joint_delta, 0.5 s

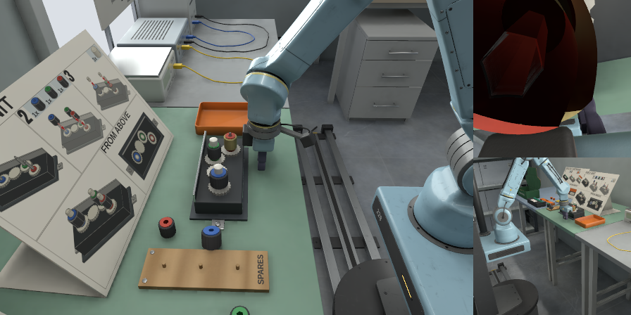R joints 11 24 0 122 -10 39 -20, 468 -77 13, 1 0 -100, -1 -100 0, 20. Torso joints 385. Camera 499 474 491, 3 -77 -64, -100 -3 -1

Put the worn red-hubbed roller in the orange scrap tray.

R498489501495494519496507
